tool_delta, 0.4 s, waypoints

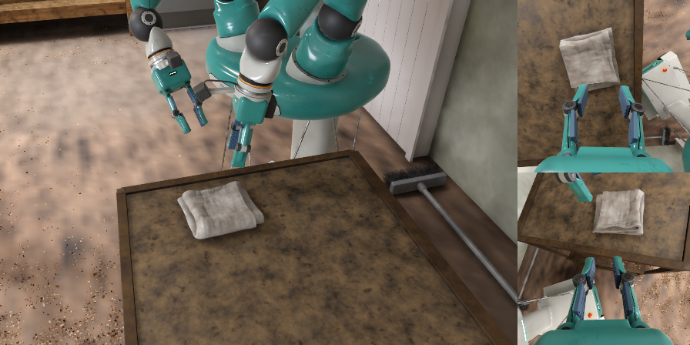R -129 580 931, 45 73 -51, -84 15 -52, 28. L -31 567 807, -22 97 -5, -16 1 99, 50. Camera 1421, 1 61 79, 100 -2 0

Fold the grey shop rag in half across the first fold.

R500500500 L448501450499500500510
